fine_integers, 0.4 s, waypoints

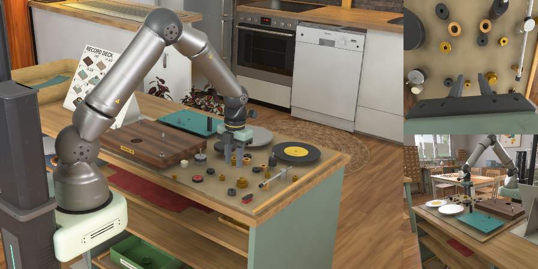R 526 -149 65, 0 0 -100, 0 -100 0, 34. Base. Camera -681 -1052 784, 70 60 -38, 66 -75 1
52566,-14948,6544,31406,-42,-13,3400,0,0,0

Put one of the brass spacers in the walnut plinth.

52061,-14838,6008,31423,-37,-22,3400,-2,19,0
